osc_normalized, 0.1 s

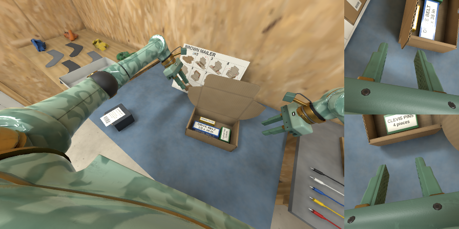R 498 -246 182, 1 39 -92, 100 -1 0, 40. L 604 149 212, -2 -65 -76, -100 1 1, 40. Base. Camera 129 27 599, 55 22 -80, 37 -93 0

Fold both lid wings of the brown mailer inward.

[0.105, -0.058, 0.064, 0.096, -0.001, 0.005, 0.27, 0.000, 0.000, 0.000, 0.000, 0.000, 0.000, 0.27, 0.000, 0.000, 0.000]
